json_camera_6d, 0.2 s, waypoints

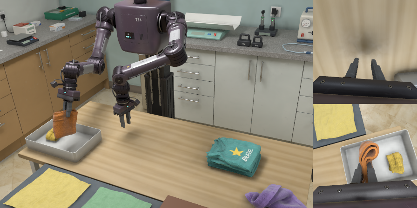R -433 49 1643, -14 98 13, -80 -19 57, 11. L -160 101 1780, 5 88 47, -62 40 -68, 32. Base. Camera 985, -5 -88 -47
{"right": {"position": [-0.433, 0.049, 1.643], "rotation": [-0.579, 0.023, -0.815, -0.804, -0.186, 0.566], "gripper": 0.011}, "left": {"position": [-0.160, 0.101, 1.780], "rotation": [0.785, 0.257, -0.564, -0.617, 0.402, -0.676], "gripper": 0.032}, "base": [0.000, 0.000, 0.000]}

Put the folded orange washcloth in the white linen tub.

{"right": {"position": [-0.434, 0.048, 1.642], "rotation": [-0.480, 0.044, -0.876, -0.866, -0.181, 0.466], "gripper": 0.008}, "left": {"position": [-0.160, 0.101, 1.780], "rotation": [0.785, 0.257, -0.564, -0.617, 0.402, -0.677], "gripper": 0.032}, "base": [0.000, 0.000, 0.000]}
